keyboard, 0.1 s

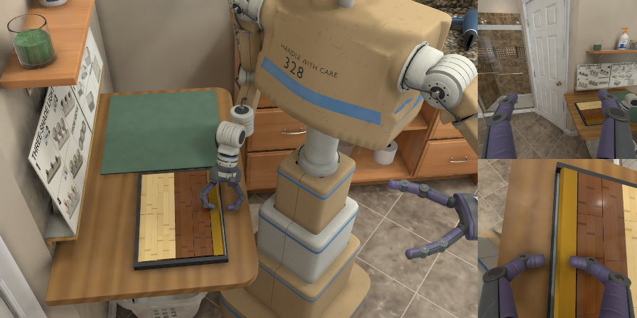R -41 1101 890, -13 89 -44, -97 -20 -12, 34, tips 0 -26 130, 0 24 130. L 296 652 515, -100 7 2, 2 -2 100, 126, tips 0 75 146, 0 -74 147. Base. Camera 1119, 1 71 71, 100 -1 0

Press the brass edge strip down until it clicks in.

R> r1 s1 z6 thumb 0 -2 0 index 0 3 1
